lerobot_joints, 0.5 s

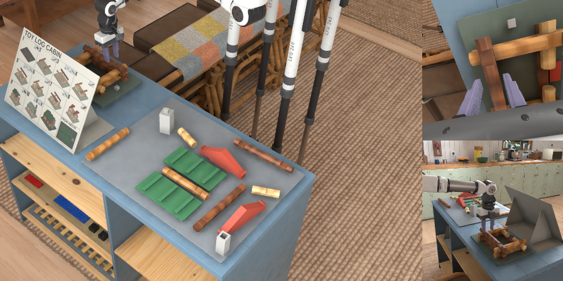R joints 97 97 -98 98 -83 81 -92, 591 -387 103, 0 2 -100, 100 5 0, 37. Torso joints 650. Base. Camera 1653 1036 1360, -55 -46 -70, -67 74 5
{"j1.pos": 96.5, "j2.pos": 97.2, "j3.pos": -98.4, "j4.pos": 98.2, "j5.pos": -83.1, "j6.pos": 80.5, "j7.pos": -92.2, "grip.pos": 33, "t1.pos": 650.4, "forward.pos": 0.0, "left.pos": 0.0, "turn_left.pos": 0.0}

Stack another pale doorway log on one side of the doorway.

{"j1.pos": 93.6, "j2.pos": 100.5, "j3.pos": -96.0, "j4.pos": 111.5, "j5.pos": -81.3, "j6.pos": 80.4, "j7.pos": -72.9, "grip.pos": 36, "t1.pos": 650.4, "forward.pos": 0.1, "left.pos": 0.0, "turn_left.pos": 0.0}
